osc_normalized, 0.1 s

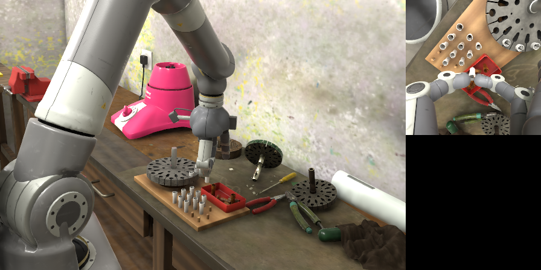R 489 304 102, 0 0 -100, 59 80 0, 5, tips 0 -17 158, 30 113 166, 0 11 160, -30 111 168. Camera -4 -672 611, 41 84 -35, 91 -42 5

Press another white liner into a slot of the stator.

[0.033, 0.158, 0.014, -0.002, 0.001, -0.048, 1.00, 0.000, 0.000, 0.000, 0.000, -0.015, 0.008, 0.000, 0.000, 0.000, 0.000, -0.020, 0.011]
